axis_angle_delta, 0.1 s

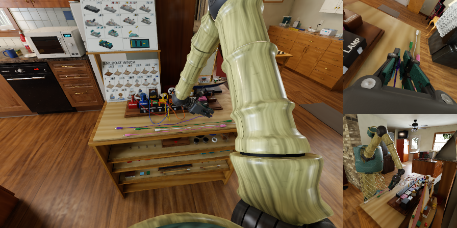R 602 -584 68, -29 -78 -55, -95 30 7, 11. Base. Head -29 39. Camera 124 -43 620, 67 -38 -64, -49 -87 0

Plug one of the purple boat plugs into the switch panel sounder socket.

position: 1.4 -0.2 1.4; rotation: 0.92 -0.02 0.39 9.3; gripper: 0.0
base: 0.0 0.0 0.0
